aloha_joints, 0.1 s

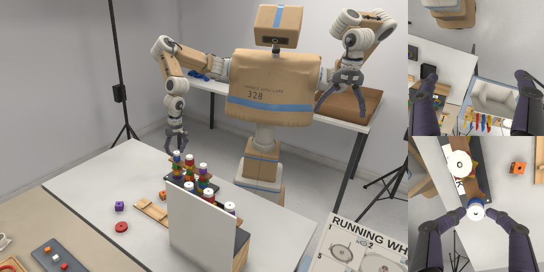R joints 127 41 -146 109 -54 17 -172, 376 -359 953, 0 0 -100, 79 -61 -1, 32, tips 0 -25 146, 0 24 147. L joints 154 16 -131 85 -85 59 50, 376 250 1237, 3 0 -100, -1 100 0, 126, tips 0 75 146, 0 -74 147. Torso joints 529. Base. Camera 1353 46 1630, -84 -24 -49, -28 96 1
[2.696, 0.283, -2.280, 1.486, -1.476, 1.024, 0.867, 1.00, 0.000, 0.075, 0.146, 0.000, -0.074, 0.147, 2.223, 0.707, -2.542, 1.895, -0.937, 0.293, -3.010, 0.26, 0.000, -0.025, 0.146, 0.000, 0.024, 0.147, 0.529, 0.000, 0.000, 0.000]

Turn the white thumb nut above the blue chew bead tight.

[2.696, 0.283, -2.280, 1.486, -1.476, 1.024, 0.867, 1.00, 0.000, 0.075, 0.146, 0.000, -0.074, 0.147, 2.216, 0.715, -2.531, 1.890, -0.948, 0.292, -2.931, 0.19, 0.000, -0.021, 0.146, 0.000, 0.019, 0.147, 0.529, 0.000, 0.000, 0.000]
